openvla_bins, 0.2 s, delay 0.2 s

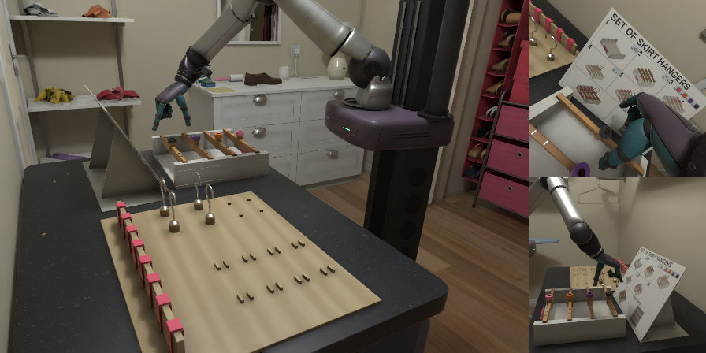R -299 -165 1250, -2 94 33, -78 19 -59, 71, tips 15 -12 123, 15 105 124, 6 44 74, -10 40 66, -21 39 59. Base. Camera 1223, 3 -93 -37

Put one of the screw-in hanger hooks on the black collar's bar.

146 142 90 130 133 130 100 128 135 128 128 122 128 128 128 128 128 128 128 128 128 128 128 128 128
